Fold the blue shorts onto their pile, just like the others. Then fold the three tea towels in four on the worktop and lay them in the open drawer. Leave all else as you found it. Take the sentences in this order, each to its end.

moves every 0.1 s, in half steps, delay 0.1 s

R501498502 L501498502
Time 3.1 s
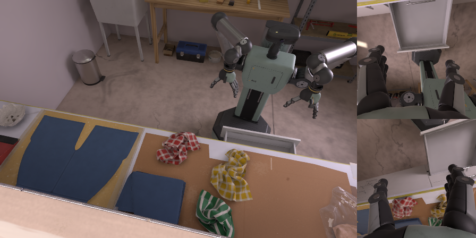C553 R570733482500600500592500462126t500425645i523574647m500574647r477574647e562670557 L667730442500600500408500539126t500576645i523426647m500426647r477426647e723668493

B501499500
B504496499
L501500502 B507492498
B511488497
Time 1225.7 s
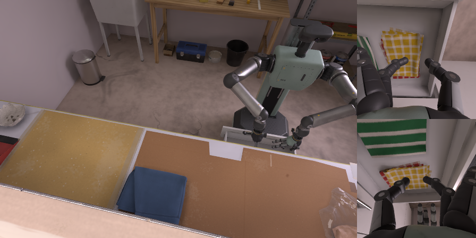C553 R641840453517598496522501598028t500476645i523602630m500522647r477603629e586741510 L696844447501600504597500474036t500528645i523399631m500475646r477397629e762742458

R491494505 L490506507498494501500
R485492506 L482510511498490501500
R481490508 L479514514500486500500
R476486509 L475520516501482502500
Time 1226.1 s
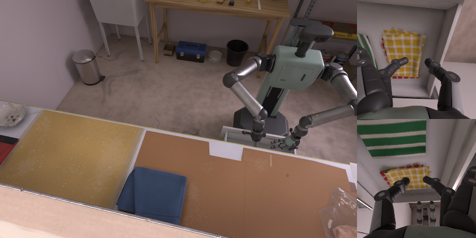C553 R639839453517598496521501598028t500476645i523602630m500522647r477603629e585741511 L694846448500600503598500479036t500528645i523399631m500475646r477397629e760744457

R474484510 L470524517501480502500
R472484510 L470526519501480502500
R472486512 L470526519499480502500
R474486512 L472528517499478502500
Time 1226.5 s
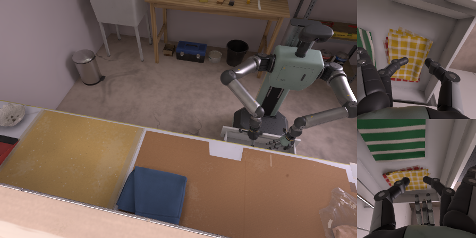C553 R633837455517598495522501598028t500476645i523602630m500522647r477603629e581740516 L687851451499600504600501494036t500528645i523399631m500475646r477397629e755749457

R474486512 L472530517499478502500
R474486510 L472534519501480502500
R476488509 L473534516501480502500
R476488511e493490512 L475534516499478502500
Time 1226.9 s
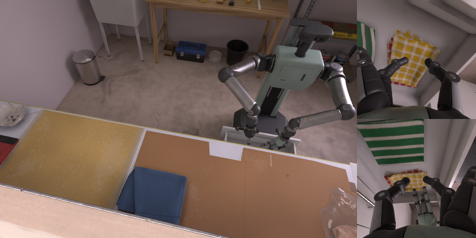C553 R626834457517598496522501598028t500476645i523602630m500522647r477603629e577738521 L680859455497600503599502512036t500528645i523399631m500475646r477397629e748757458

R476488511 L477536515499478502500
R478486511 L477536515499480502500
R479488513 L477540515499478502500
R480488510 L477542515499478502500
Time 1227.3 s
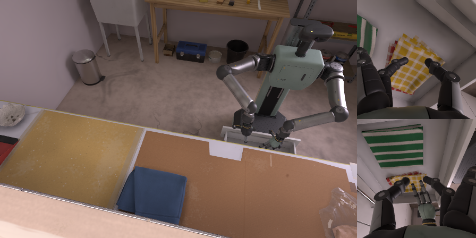C553 R621832459517598496522501598028t500476645i523602630m500522647r477603629e575737525 L675866458496600502596504526036t500528645i523399631m500475646r477397629e745763460

R480490510 L479544514499480502500e474530512
R482490509 L482538511499482502500e478526511
R486492508 L486532508499484502500
R492494507 L492524507501488502500
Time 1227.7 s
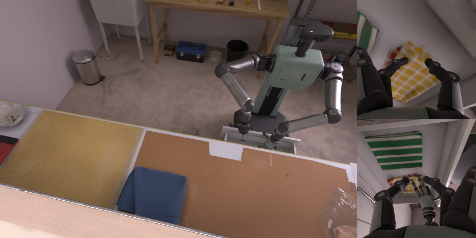C553 R616830462517598495522501598028t500476645i523602630m500522647r477603629e573736529 L670876461494600501590505542036t500528645i523399631m500475646r477397629e739771463

R495496504 L495516506500494500500
R497496503 L497508503
L501502502498498501500
hold
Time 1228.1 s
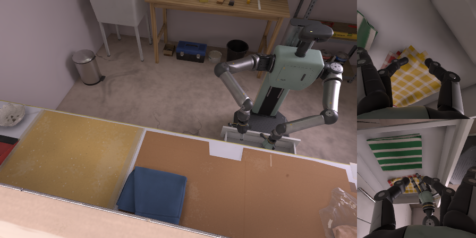C553 R615829462517598496522501598028t500476645i523602630m500522647r477603629e572736530 L668880462494600501589505546036t500528645i523399631m500475646r477397629e738773464

hold
L501502502
L501506502500502500500
L501510502
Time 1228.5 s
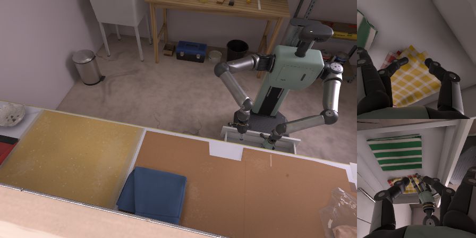C553 R615829462517598496522501598028t500476645i523602630m500522647r477603629e572736530 L668880462494600500588506547036t500528645i523399631m500475646r477397629e738773464

L501512502
L501512502
L501512502500502500500
L501512502
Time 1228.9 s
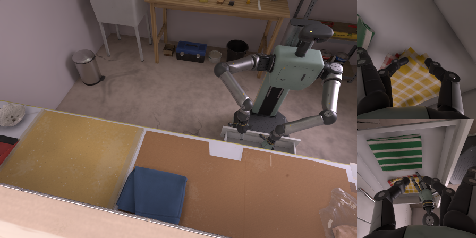C553 R615829462517598496522501598028t500476645i523602630m500522647r477603629e572736530 L668883462494600500589505546036t500528645i523399631m500475646r477397629e737775464

L501508502
L501504502
Lm500499501
hold
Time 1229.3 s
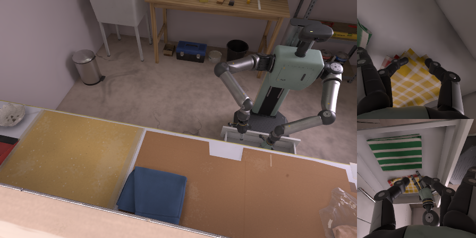C553 R615829462517598496522501598028t500476645i523602630m500522647r477603629e572736530 L668885462494600500589505545035t500528645i523399631m500475646r477397629e737776465

hold
L499502502500490500500t500496500i500498498m500502500
L495502504501480502500t500495500m500505500
L493502504501474502500t500495500
L494502502498474501500t500495499i500498498m500507499r500501501
